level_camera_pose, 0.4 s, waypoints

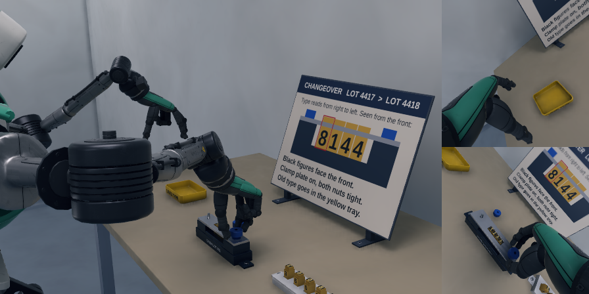R 12 444 980, 0 100 1, 64 -1 77, 30, tips 15 24 124, 24 69 125, 6 69 125, -10 40 66, -21 39 60. L -168 354 1399, 0 100 0, -88 0 -48, 96, tips 15 12 123, 23 -106 124, 6 -106 125, -10 -40 66, -21 -39 60. Base. Camera 511, -1 27 96, 100 4 0
R503611495500600501564499577030t500500500i500500500m500500500r500500500l500500500 L458588600500600500412500452096t500500500i500500500m500500500r500500500l500500500 B500500500

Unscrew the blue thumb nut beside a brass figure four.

R503611495500600501600500499030 Li499500500
